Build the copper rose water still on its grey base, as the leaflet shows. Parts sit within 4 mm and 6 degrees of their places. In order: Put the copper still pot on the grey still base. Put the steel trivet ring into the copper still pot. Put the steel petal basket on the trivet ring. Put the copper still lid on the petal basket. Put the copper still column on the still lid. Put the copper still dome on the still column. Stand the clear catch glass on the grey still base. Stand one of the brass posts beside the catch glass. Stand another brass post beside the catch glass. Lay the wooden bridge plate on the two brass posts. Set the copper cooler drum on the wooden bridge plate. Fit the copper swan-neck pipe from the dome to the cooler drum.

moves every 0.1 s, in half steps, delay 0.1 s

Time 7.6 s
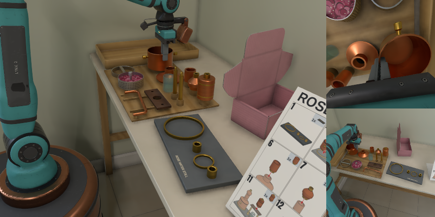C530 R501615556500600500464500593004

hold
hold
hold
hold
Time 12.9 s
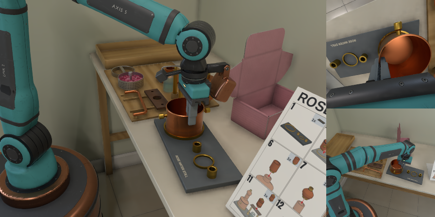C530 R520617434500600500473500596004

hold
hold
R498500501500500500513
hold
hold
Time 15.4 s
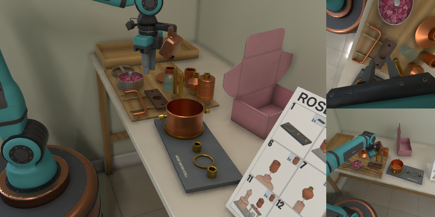C530 R488604495501600500546500589030

R430518631503546501500
R430520631501546502500
R430522632501546502500
R432526631501546501500
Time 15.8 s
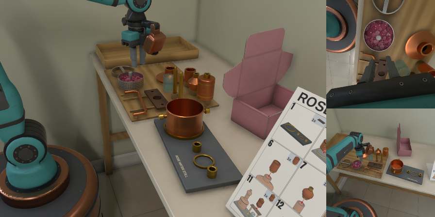C530 R476607518501600500569500572030

R433530629503544500500
R433538626503544500500
R435550621503542500500
R445560605502536501500
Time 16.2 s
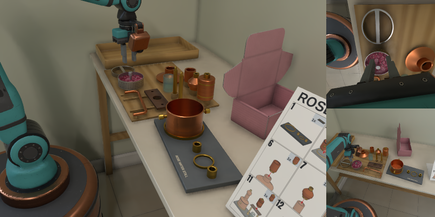C530 R466612538501600500585500553030

R459564578502528501500
R474554549
R487536525
hold
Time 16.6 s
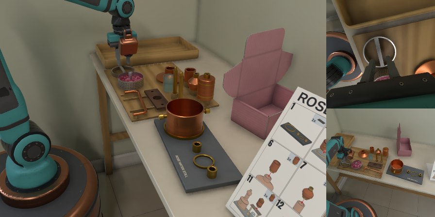C530 R459621552501600500592500539030

hold
hold
R498498499
hold
hold
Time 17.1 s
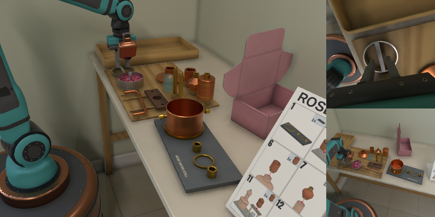C530 R458624554500600500593500537030

hold
R499498497
R500498496
hold
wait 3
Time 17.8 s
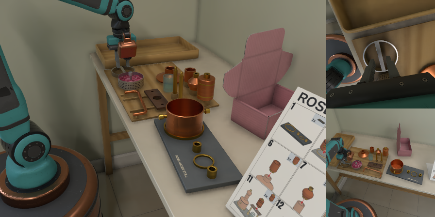C530 R458624553500600500593500537030

R498512499
R500526500500502500500
R500536500
R500536500
R498524499
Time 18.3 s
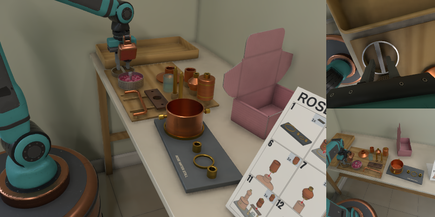C530 R458627554500600500593500537030

hold
R498502499
R498500499500500500470
hold
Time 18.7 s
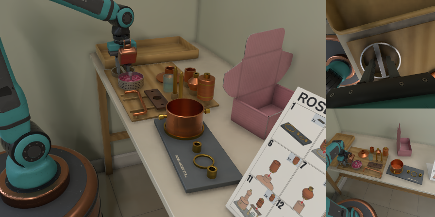C530 R458630554500600500593500536030

hold
hold
R498494499
R498480499
R498462499
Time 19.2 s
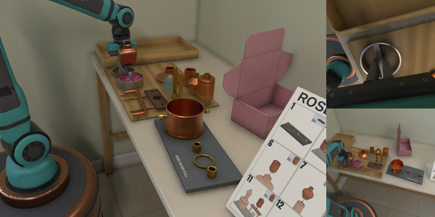C530 R458631554500600500593500536011

R499448497
R499446497
R499462497
hold
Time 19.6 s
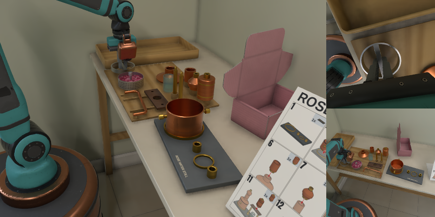C530 R458624554500600500593500536011

R500490500
hold
R498496499
hold
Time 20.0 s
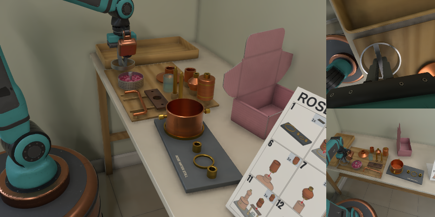C530 R458622554500600500593500536011

R499492497
R504470491
R511442478
R524420449
R541412422500502500500
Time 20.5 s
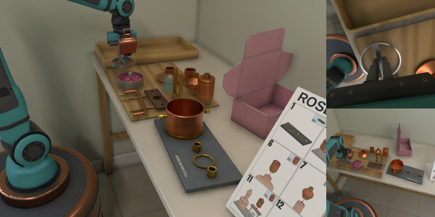C530 R458619553500600500593500536011

R553422396
R564434381498504499500
R567446371498504499500
R570456368
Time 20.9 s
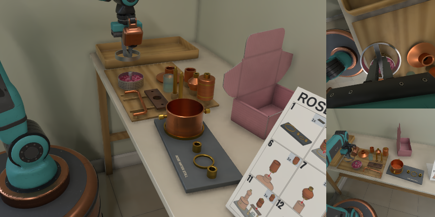C530 R465607541499600501593500536011

R571464367498504499500
R571470364498504499500
R571474364498504499500
R572478364498504499500
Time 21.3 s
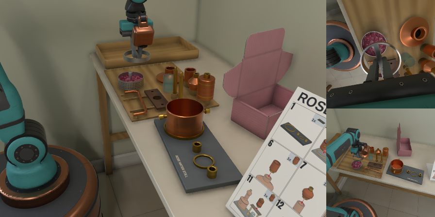C530 R477600519499600501594500534011

R572482362498504499500
R573484362499504497500
R572486362499504497500
R573488362498504499500
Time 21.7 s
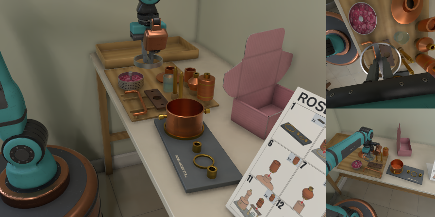C530 R488597498499600501595500532011

R573492362498504499500
R574496362498504499500
R573502362498504499500
R572508363
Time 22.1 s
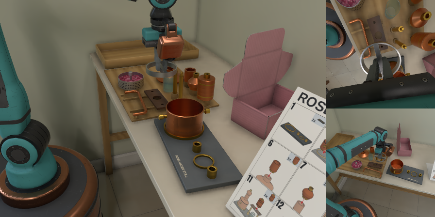C530 R499596479500600501595500530011

R570520365498504499500
R568532372
R553548397
R538554428498502499500
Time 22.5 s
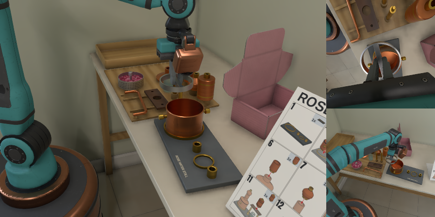C530 R510597458500600501596500528011

R520544460
hold
hold
hold
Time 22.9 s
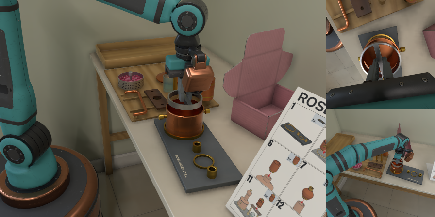C530 R516606446500600501596500527011

hold
hold
hold
R499496504
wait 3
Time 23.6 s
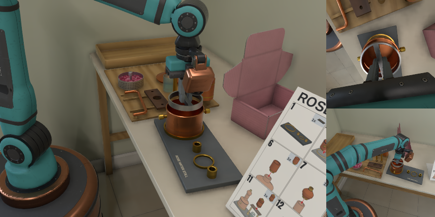C530 R517606446500600500596500527011

R498498501
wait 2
R498510501
R498522501
R498534501
R498538501
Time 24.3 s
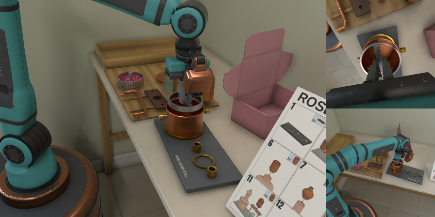C530 R517607446500600500596500527011

R498550501
R498562501
R498572501
R498574501
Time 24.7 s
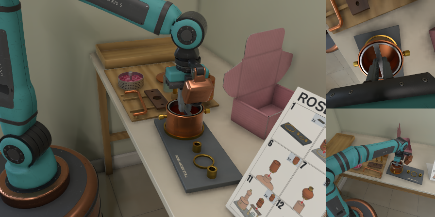C530 R516615446500600500596500527011

R498562501
R498548501
hold
R498512501
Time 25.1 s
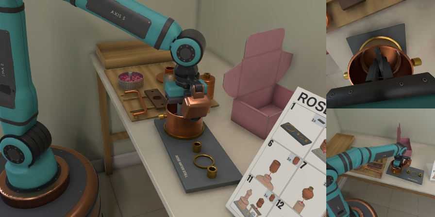C530 R516625446500600500596500527011

hold
hold
R498502501498500499515
hold
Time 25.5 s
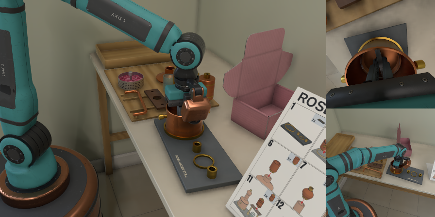C530 R516628446500600500596500527011

hold
hold
R498492499
R498470499
R498444499
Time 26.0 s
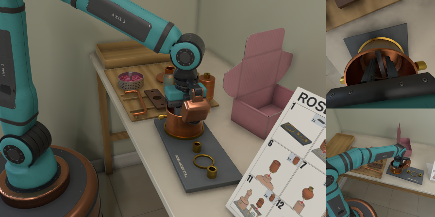C530 R516628446500600500596500527026

R498420501
R497408503
R496398507502498501500
R489396518502494501500
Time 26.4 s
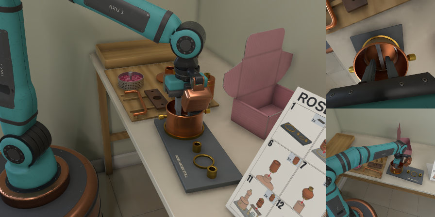C530 R516618446500600500596500527026

R470410546502482501500
R451430577500468500500
R436454604500458500500
R429474614500452500500
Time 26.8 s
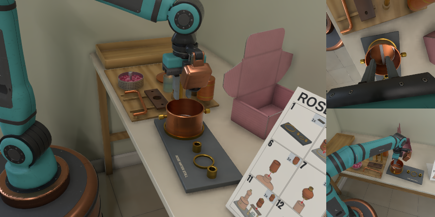C530 R513604452500600500594500534026

R427486619500450500500
R424494621500450500508
R426500621500450500500
R425504621502450501500
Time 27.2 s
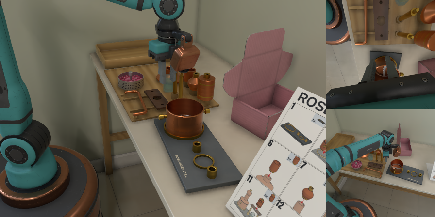C530 R502601470500600499582500558026

R426506620503450500500
R425510622503450500500
R425512622503450500500
R425514620500450500500
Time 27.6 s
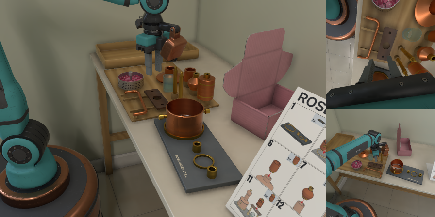C530 R491602489500600500563500577034

R426518621500450500500
R426522620502450499500
R425530620503450501500
R430538614503452501500
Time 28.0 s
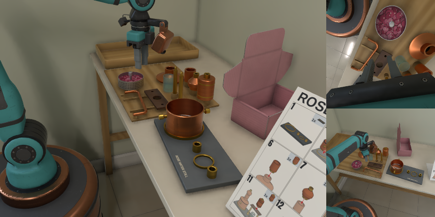C530 R480604508500600499540501592034

R442546593503460501500
R458550566502472501500
R476538538502484500500
R487522519
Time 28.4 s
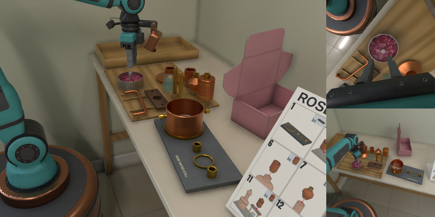C530 R470611523500600499518500598034

hold
hold
hold
hold
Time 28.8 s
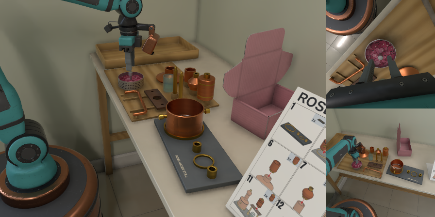C530 R469614526500600500515500599034

hold
hold
R499500496
hold
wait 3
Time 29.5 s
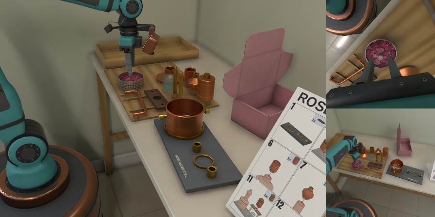C530 R469614525500600500515500599034

R498516500
R498532502500500502500
R498544502
R500544502
R498532500
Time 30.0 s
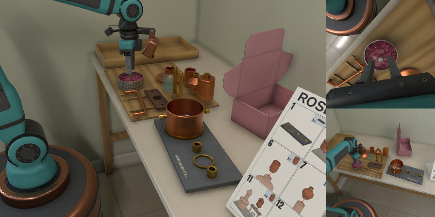C530 R469618526500600500515500599034

hold
hold
R498500498500500500466
hold
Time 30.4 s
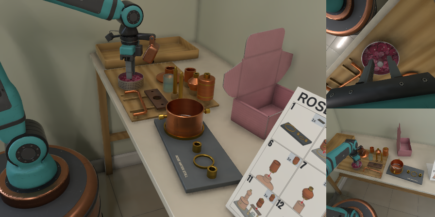C530 R469622526499600500515500599034

hold
hold
R500494500
R500480500
R500462500
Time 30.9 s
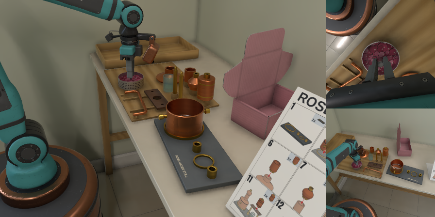C530 R469622526499600500515500599015

R498448498
R498448498
R498460498
hold
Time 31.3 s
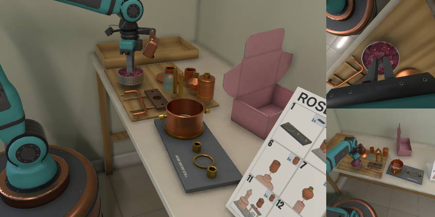C530 R469617526499600500515500599015

hold
hold
hold
R508480485
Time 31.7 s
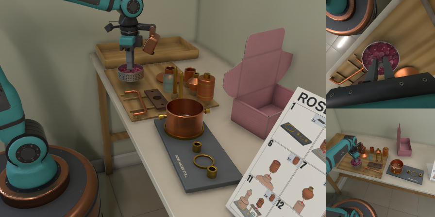C530 R469614526499600500515500599015

R519462465
R535446438500502498500
R550438416500504498500
R557440398
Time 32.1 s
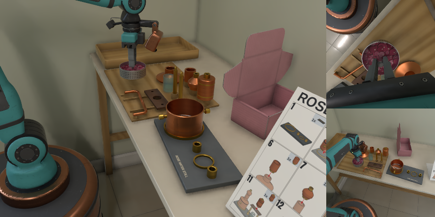C530 R472608520499600501515500599015

R564442391498504500500
R564448386498504500500
R567452383498504500500
R569456382498504500500
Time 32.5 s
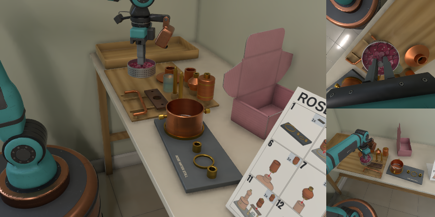C530 R481601506499600501517499598015

R568462382498504498500
R569466381498504498500
R569470381498504498500
R570474378500506498500
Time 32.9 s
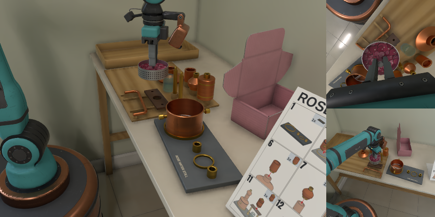C530 R492595487500600500520500598015

R571480377
R572486376500504500500
R571496378498504500500
R569508380498504500500
